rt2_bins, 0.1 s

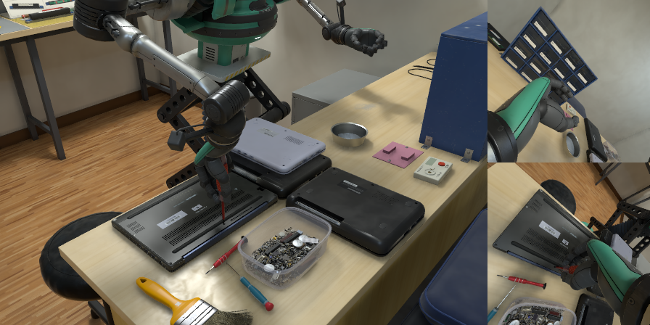R 337 -523 82, 32 2 -95, -90 31 -29, 9, tips 15 32 124, 23 58 125, 6 56 125, -10 44 56, -22 42 50. L 363 212 207, 37 -93 -2, -93 -36 -3, 42, tips 15 -18 124, 23 -75 126, 6 -75 125, -10 -40 66, -21 -39 60. Base. Camera 765 -1092 584, -47 72 -51, 84 54 -2

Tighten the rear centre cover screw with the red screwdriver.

0 128 129 128 128 128 115 253 128 128 128 129 129 129 128 128 128 128 128 128 128 128 128 128 128 128 128 128 128 143 128 128 128 128 128 128 128 128 128 128 128 128 128 128 128 128 128 128
